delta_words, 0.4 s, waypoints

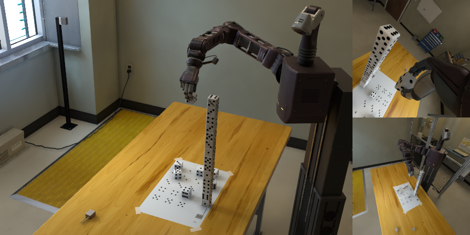R 79 775 1655, 0 100 0, -40 0 -92, 33, tips 13 15 105, 20 60 105, 6 61 105, -9 36 47, -18 35 43. Base. Camera 1261, 1 47 88, 100 -2 0

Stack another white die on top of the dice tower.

R right 18 up 82 near 49 tipaway 0 close 14t501515497i498492499m500493498r500500500l500500500 B500500500
